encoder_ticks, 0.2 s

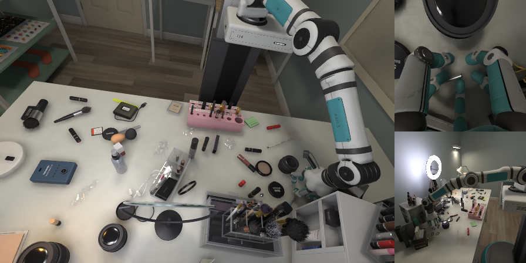R joints -20 86 34 6 70 -45, 696 255 19, -20 4 -98, 47 88 -6, 40, tips 0 -29 146, 26 -8 146, 16 22 146, -16 22 146, -26 -9 146. Torso joints 720. Base. Camera 980 -241 661, -60 8 -80, -6 99 14
1825,3021,2439,2121,2844,1537,40,0,-29,146,26,-8,146,16,22,146,-16,22,146,-26,-9,146,720,0,0,2048

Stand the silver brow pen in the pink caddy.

1825,3010,2450,2121,2844,1536,36,0,-27,145,23,-8,145,14,20,145,-15,20,145,-24,-8,145,720,0,0,2048
